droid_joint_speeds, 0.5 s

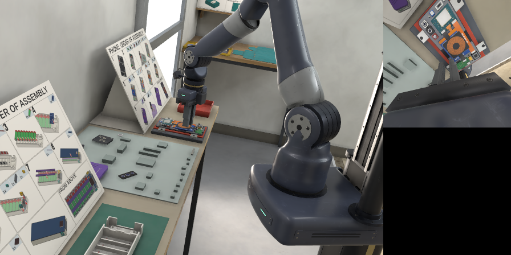R joints 56 37 95 0 47 -13, 300 -352 53, 0 -1 -100, -67 -74 0, 13. Torso joints 525. Base. Camera 589 927 584, -21 -90 -39, -98 17 14

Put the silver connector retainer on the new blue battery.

[-0.19, -0.19, 0.35, 0.01, -0.15, 1.36, 0.88, 0.000, 0.000, 0.000, 0.000]
